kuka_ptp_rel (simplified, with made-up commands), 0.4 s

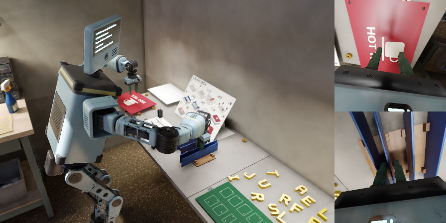R joints 106 63 -91 89 87 -84 26, 513 -429 915, 0 0 -100, 0 100 0, 20. L joints 115 59 -89 116 -88 92 -33, 440 283 990, 0 0 -100, -100 0 0, 41. Torso joints 443. Base. Camera -250 -1294 1842, 46 73 -51, 85 -53 1

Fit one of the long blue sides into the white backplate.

R: PTP_REL {A1 -0.06, A2 -0.01, A3 -0.01, A4 -0.03, A5 0.00, A6 0.01, A7 -0.03}
R: GRIP(0.3)
